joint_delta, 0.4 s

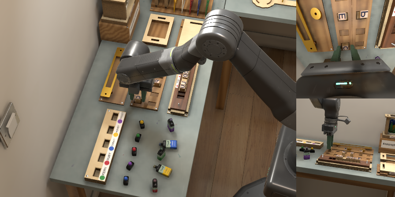R joints -1 58 68 0 54 83, 663 -56 34, 0 0 -100, -99 -14 0, 30. Torso joints 464. Camera 250 849 1432, 22 -53 -82, -93 -36 -2

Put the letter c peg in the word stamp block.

R500507502500489500501
